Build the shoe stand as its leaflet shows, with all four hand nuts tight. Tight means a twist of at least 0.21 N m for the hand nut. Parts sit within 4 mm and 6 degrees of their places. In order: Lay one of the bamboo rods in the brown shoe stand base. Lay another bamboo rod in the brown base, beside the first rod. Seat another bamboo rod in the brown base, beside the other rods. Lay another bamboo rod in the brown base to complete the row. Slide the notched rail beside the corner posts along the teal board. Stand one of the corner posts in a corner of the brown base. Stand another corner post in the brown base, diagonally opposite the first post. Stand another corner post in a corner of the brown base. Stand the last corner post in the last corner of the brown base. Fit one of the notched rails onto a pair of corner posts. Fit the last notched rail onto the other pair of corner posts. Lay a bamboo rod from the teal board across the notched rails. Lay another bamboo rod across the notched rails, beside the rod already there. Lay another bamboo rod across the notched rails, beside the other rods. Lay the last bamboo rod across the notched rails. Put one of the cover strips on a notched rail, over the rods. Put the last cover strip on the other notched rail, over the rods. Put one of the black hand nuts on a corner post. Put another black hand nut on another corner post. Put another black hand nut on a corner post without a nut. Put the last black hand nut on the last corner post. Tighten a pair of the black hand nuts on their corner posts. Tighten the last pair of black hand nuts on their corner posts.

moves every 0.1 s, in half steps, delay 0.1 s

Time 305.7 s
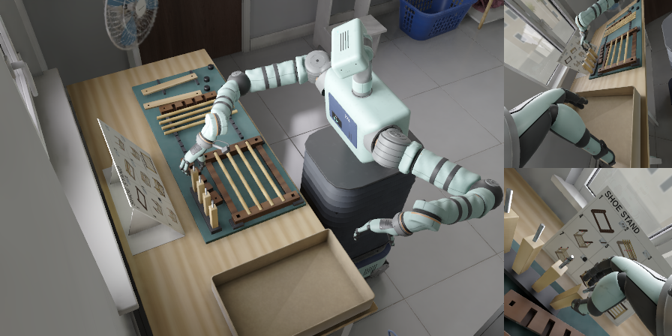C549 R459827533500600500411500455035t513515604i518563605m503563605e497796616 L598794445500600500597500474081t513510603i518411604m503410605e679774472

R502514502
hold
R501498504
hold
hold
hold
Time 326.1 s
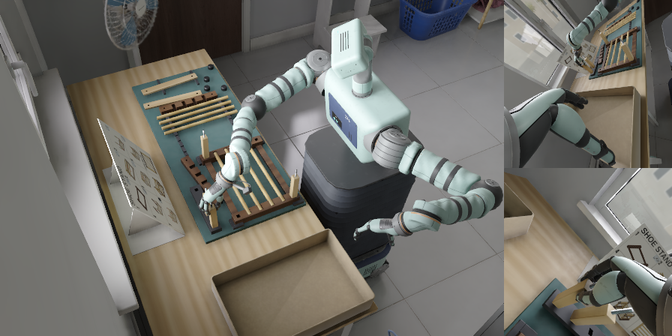C549 R478830494500600500410500456017t511528606i519558607m503558608e511792579 L598794445500600500597500474081t513510603i518411604m503410605e679774472

R519452511
R546458520500500502500
R571470530499500504500e483498524
R580480533499500504500e485498524
R576486533500502502500
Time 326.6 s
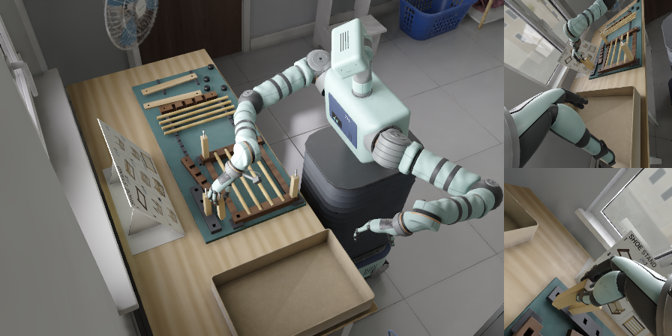C549 R487820498498600500410498456017t511529606i519558607m503558608e508789583 L598794445500600500597500474081t513510603i518411604m503410605e679774472

R555506524
R531524512502500500500
R513518506
R503504505
hold
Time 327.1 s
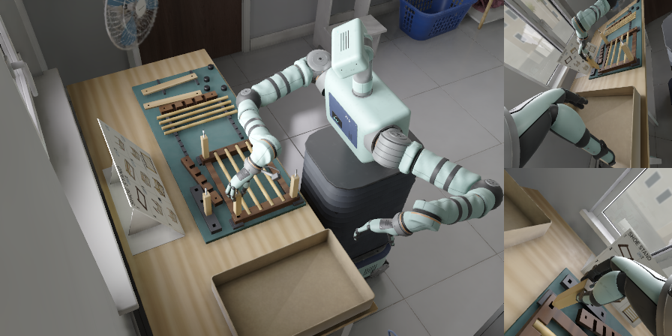C549 R499822503496600500410496457017t511529606i519558607m503558608e506791586 L598794445500600500597500474081t513510603i518411604m503410605e679774472

hold
R505502505498502500500
R507506505496506499500
R505504505
hold
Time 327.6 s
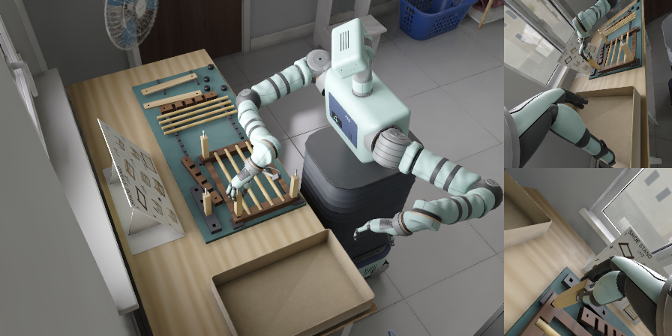C549 R500823503497600499409496459017t511529606i519558607m503558608e506792586 L598794445500600500597500474081t513510603i518411604m503410605e679774472

hold
hold
R499498504498504502500
R499498504498506502500
R500498502498504502500
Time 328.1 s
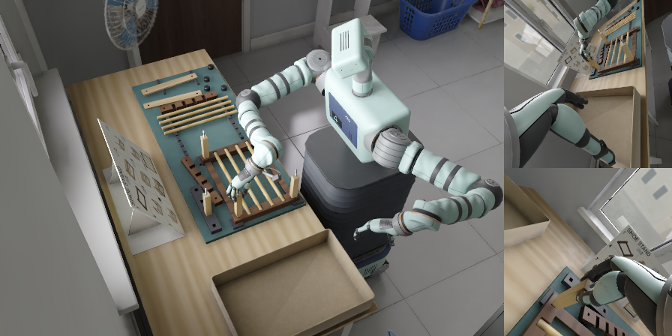C549 R500824503496600498408495461017t511529606i519558607m503558608e506792586 L598794445500600500597500474081t513510603i518411604m503410605e679774472

hold
hold
R501496504
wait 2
R502496502500496500500
R501496504500494500500
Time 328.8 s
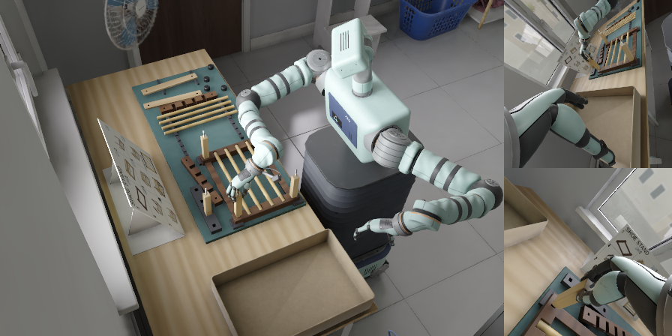C549 R500824503495600497408495461017t511529606i519558607m503558608e506792586 L598794445500600500597500474081t513510603i518411604m503410605e679774472

R501498504500494500500
R501498504500492500500
R502502502
R502508502
R501516504500498500500
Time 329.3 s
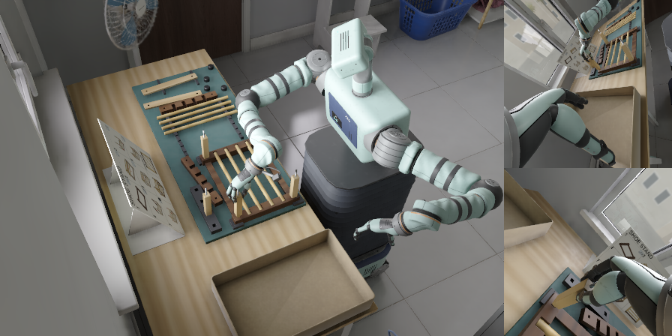C549 R500825503496600497410495456017t511529606i519558607m503558608e506793588 L598794445500600500597500474081t513510603i518411604m503410605e679774472

R501520504
R502512502
hold
hold
Rt502492500i500505500m500504500
Rt506490500i500507500m500507500
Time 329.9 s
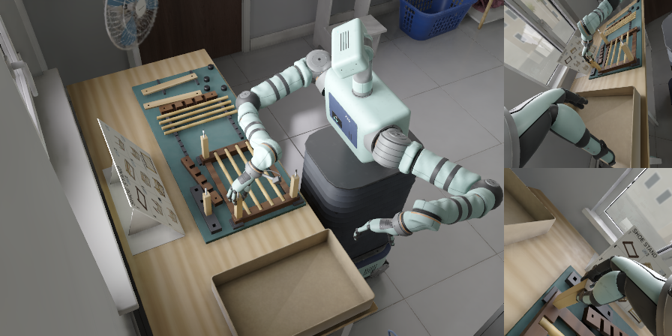C549 R500828503496600497411495456017t511529606i519558607m503558608e506795588 L598794445500600500597500474081t513510603i518411604m503410605e679774472

Rt509489500i500508500m500507500
Rt505489500i500504500
Rt498490499i499501499m500501498
Rt495495499i499501499
Rt495499499
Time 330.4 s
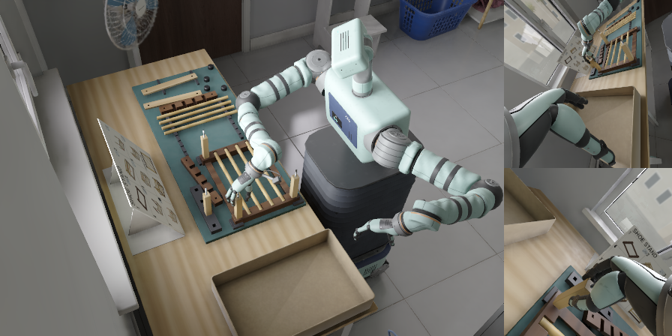C549 R500828503496600497411495456038t518515606i519565607m503565608e506796588 L598794445500600500597500474081t513510603i518411604m503410605e679774472

Ri500500499
Ri500499499m500500499
Ri500498499
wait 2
R495470505
R487440506
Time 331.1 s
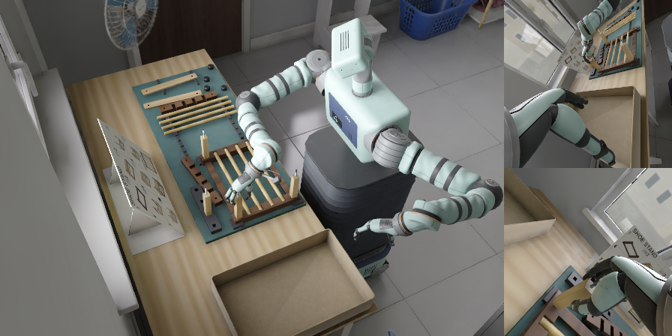C549 R500828503496600497411495456038t513514605i518564605m503565605e506796588 L598794445500600500597500474081t513510603i518411604m503410605e679774472

R471424506500500498500
R452422510503500496500
R428450512503500496500
R409488516503500496500
R409520516
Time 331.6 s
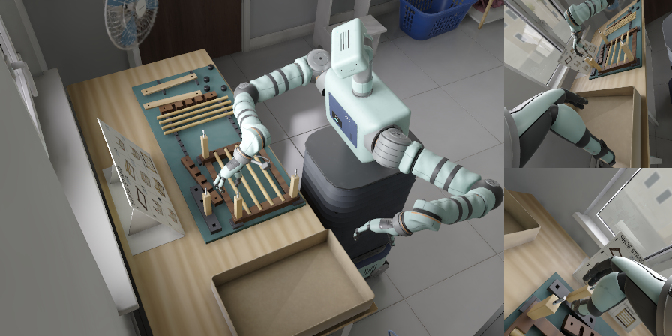C549 R489812505498600499410498456038t513514605i518564605m503565605e504786589 L599794445500600500597501474081t513510603i518411604m503410605e679774472

R423538516500500498500
R452546512
R481542506
R497526504
hold
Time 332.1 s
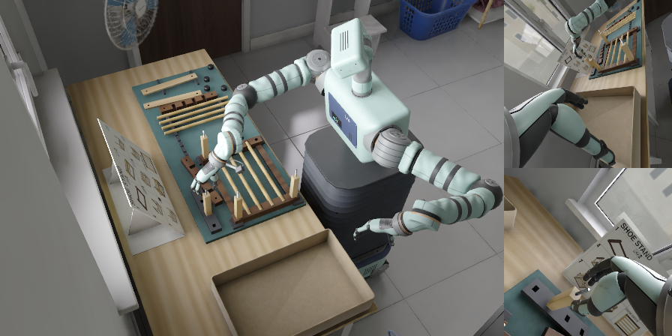C549 R472822507500600500410500455038t513514605i518564605m503565605e503791591 L598794445500600500597500474081t513510603i518411604m503410605e679774472

R501500504500500500500
hold
hold
hold
R502512502500498500500
